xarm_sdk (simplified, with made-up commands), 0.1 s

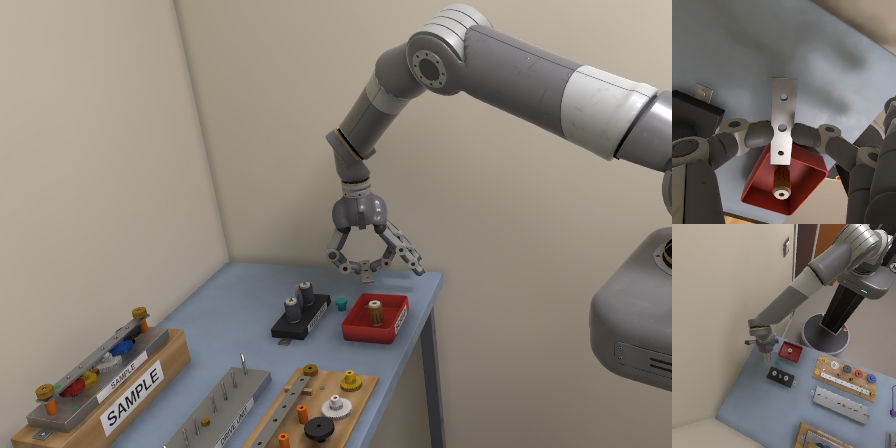R 740 -116 910, 0 0 -100, -72 -69 0, 16, tips 0 -22 158, 30 110 169, 0 17 161, -30 107 171. Base. Camera -104 815 1527, 65 -66 -37, -74 -66 -13
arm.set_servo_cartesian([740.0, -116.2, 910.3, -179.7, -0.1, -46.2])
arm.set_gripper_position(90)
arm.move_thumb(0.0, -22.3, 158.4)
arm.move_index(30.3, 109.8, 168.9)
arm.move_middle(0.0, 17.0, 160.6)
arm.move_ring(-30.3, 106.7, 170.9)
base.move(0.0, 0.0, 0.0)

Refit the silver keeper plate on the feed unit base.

arm.set_servo_cartesian([755.0, -78.3, 939.2, -180.2, 0.0, -53.2])
arm.set_gripper_position(9)
arm.move_thumb(0.0, -16.8, 155.9)
arm.move_index(30.3, 104.8, 171.9)
arm.move_middle(0.0, 8.9, 156.8)
arm.move_ring(-30.3, 103.7, 172.9)
base.move(-0.2, 0.0, 0.0)
